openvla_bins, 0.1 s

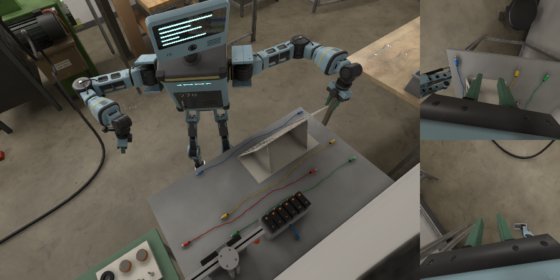R -468 46 1267, -24 61 76, -15 -80 59, 30. L 639 -182 1238, -5 64 77, 44 70 -56, 34. Base. Camera 1119, -10 -58 -81

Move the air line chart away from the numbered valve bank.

128 128 128 128 128 128 70 128 128 128 128 128 128 79 127 141 126
